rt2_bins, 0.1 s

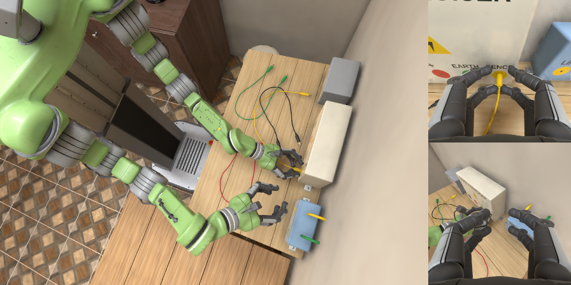R 639 -147 1113, 58 58 -57, 71 -71 0, 31, tips 18 -24 147, 18 24 146, -18 24 146, -18 -24 146. L 677 -5 918, 87 0 -50, -1 -100 -1, 27, tips 18 22 146, 18 -21 146, -18 -10 141, -18 9 141. Base. Camera 629 -198 1847, -28 20 -94, 92 34 -20

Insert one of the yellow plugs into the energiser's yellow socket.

0 128 128 128 128 128 128 190 128 128 128 128 128 128 128 128 128 128 128 128 130 128 128 128 128 128 201 128 128 128 128 128 128 128 128 128 128 128 128 128 128 128
